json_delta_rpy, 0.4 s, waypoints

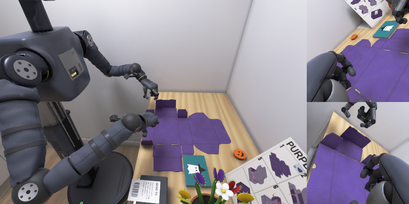R 450 -96 137, 12 19 -97, 31 92 22, 28, tips 16 17 107, 16 76 108, 6 43 74, -10 40 66, -21 39 60. L 451 135 151, 12 -25 -96, -82 53 -24, 28, tips 16 -17 107, 16 -76 107, 6 -44 75, -10 -40 66, -21 -39 60. Base. Camera 520 -612 660, -6 82 -57, 100 5 -4

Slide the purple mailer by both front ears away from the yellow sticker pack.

{"right": {"position": {"x": -17.6, "y": -14.1, "z": 4.7}, "rotation": {"roll": -3.1, "pitch": -6.4, "yaw": 9.8}, "grip": 0.28, "thumb": {"thumb_x": 0.1, "thumb_y": 0.8, "thumb_z": -1.0}, "index": {"index_x": 0.0, "index_y": 0.6, "index_z": 0.0}, "middle": {"middle_x": 0.5, "middle_y": 0.0, "middle_z": -0.1}, "ring": {"ring_x": 0.0, "ring_y": 0.0, "ring_z": -0.1}, "little": {"little_x": -0.3, "little_y": 0.0, "little_z": 0.1}}, "left": {"position": {"x": -0.2, "y": 0.4, "z": 0.2}, "rotation": {"roll": 0.0, "pitch": 0.1, "yaw": 0.1}, "grip": 0.28, "thumb": {"thumb_x": 0.1, "thumb_y": 0.0, "thumb_z": 0.0}, "index": {"index_x": 0.0, "index_y": 0.6, "index_z": 0.2}, "middle": {"middle_x": -0.2, "middle_y": 0.2, "middle_z": 0.1}, "ring": {"ring_x": 0.0, "ring_y": 0.0, "ring_z": -0.2}, "little": {"little_x": 0.2, "little_y": 0.0, "little_z": 0.1}}, "base": {"forward": 0.1, "left": 0.0, "turn_left": 0.0}}
